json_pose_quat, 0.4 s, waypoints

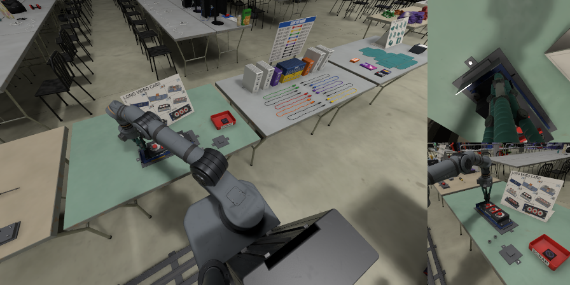R 665 292 57, -1 0 -100, 99 11 -1, 11. Base. Camera 5 134 800, 53 -28 -81, -46 -89 0
{"arm": {"position": [0.665, 0.292, 0.057], "rotation": [0.003, -0.666, -0.746, 0.003], "gripper": 0.011}, "base": [0.000, 0.000, 0.000]}

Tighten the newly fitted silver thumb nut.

{"arm": {"rotation": [0.002, -0.243, -0.970, 0.001]}}
